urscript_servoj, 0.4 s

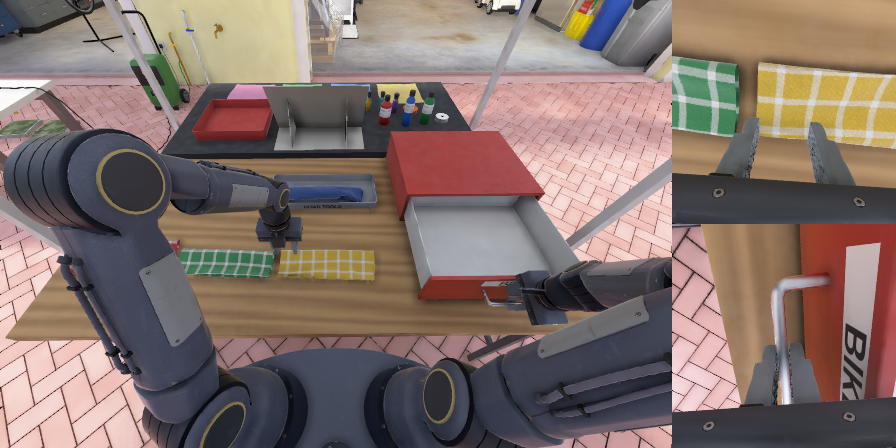R joints 15 8 -39 124 8 26 -152, 281 -451 69, 22 -1 -98, 98 1 22, 10. L joints -24 33 -16 108 -16 45 22, 434 142 87, 0 0 -100, 0 -100 0, 42. Torso joints 465. Base. Head 0 52. Camera 49 -1 693, 62 0 -78, 0 -100 0
servoj([0.2669, 0.1359, -0.6823, 2.1689, 0.1316, 0.4517, -2.6564]) # right
rq_move(233) # right
servoj([-0.4261, 0.5701, -0.2765, 1.8801, -0.2729, 0.7937, 0.3893]) # left
rq_move(158) # left
set_torso([0.465])
set_base([0.000, 0.000, 0.0000])
set_head([-0.0013, 0.8997])

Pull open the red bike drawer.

servoj([0.2507, 0.1297, -0.7006, 2.1578, 0.1010, 0.4918, -2.6001]) # right
rq_move(200) # right
set_base([0.000, 0.000, -0.0001])
